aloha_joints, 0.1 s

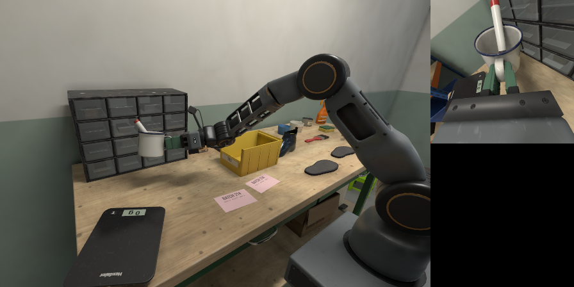R joints -17 38 96 116 52 56, 613 303 1058, 45 87 -18, 84 -49 -25, 13. Torso joints 512. Camera 21 543 1317, 75 -55 -38, -57 -82 5
[-0.289, 0.663, 1.678, 2.025, 0.905, 0.971, 0.14, 0.512]

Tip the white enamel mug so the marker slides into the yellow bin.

[-0.228, 0.570, 1.820, 2.069, 0.967, 1.066, 0.01, 0.513]
